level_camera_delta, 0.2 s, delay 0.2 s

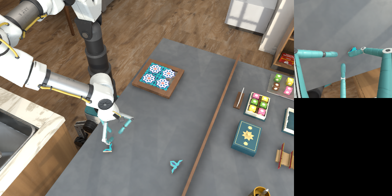R -138 932 534, 8 98 -16, -96 4 -28, 37, tips 0 -25 168, 21 13 168, -22 13 168. Base. Camera 967, 0 78 63, 100 0 0

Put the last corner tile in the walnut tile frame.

R478531457518497509499t500500500i500500500m500500500 B500500500
